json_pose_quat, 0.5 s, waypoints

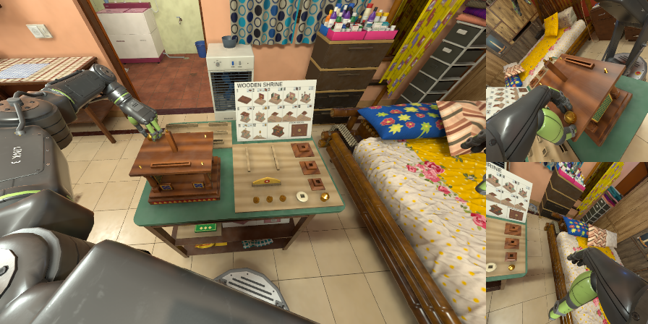R 411 -320 1182, 0 0 -100, 96 -26 -1, 96, tips 15 -12 123, 21 106 124, 4 106 125, -13 107 122, -28 104 102. L 456 517 982, -1 1 -100, 2 100 1, 31, tips 14 -24 124, 24 -70 125, 6 -71 125, -9 -42 57, -22 -41 52. Base. Head 18 50. Camera 97 24 1418, 61 20 -77, 31 -95 0
{"right": {"position": [0.411, -0.320, 1.182], "rotation": [0.002, -0.795, -0.607, 0.001], "gripper": 0.096, "thumb": [0.015, -0.012, 0.123], "index": [0.021, 0.106, 0.124], "middle": [0.004, 0.106, 0.125], "ring": [-0.013, 0.107, 0.122], "little": [-0.028, 0.104, 0.102]}, "left": {"position": [0.456, 0.517, 0.982], "rotation": [0.007, -0.009, -1.000, -0.004], "gripper": 0.031, "thumb": [0.014, -0.024, 0.124], "index": [0.024, -0.070, 0.125], "middle": [0.006, -0.071, 0.125], "ring": [-0.009, -0.042, 0.057], "little": [-0.022, -0.041, 0.052]}, "base": [0.000, 0.000, 0.000], "head": [0.314, 0.874]}

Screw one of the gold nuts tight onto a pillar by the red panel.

{"right": {"position": [0.409, -0.319, 1.183]}, "left": {"position": [0.453, 0.519, 0.984], "rotation": [0.006, 0.483, -0.876, 0.000], "gripper": 0.037, "thumb": [0.015, -0.021, 0.124], "index": [0.024, -0.073, 0.125], "middle": [0.007, -0.073, 0.125], "ring": [-0.011, -0.041, 0.065], "little": [-0.022, -0.040, 0.058]}}
